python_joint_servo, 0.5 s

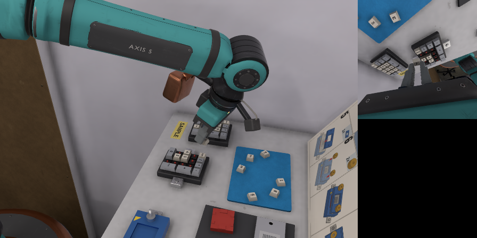R joints -7 8 100 14 88 -142, 652 134 84, -31 21 -93, -55 -84 -1, 15. Camera 623 -497 566, -4 82 -57, 100 3 -1
arm.servo_j([-0.130, 0.139, 1.749, 0.252, 1.541, -2.481])
arm.gripper.move(0.015)

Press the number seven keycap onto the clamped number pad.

arm.servo_j([-0.165, 0.137, 1.792, 0.161, 1.561, -2.737])
arm.gripper.move(0.012)
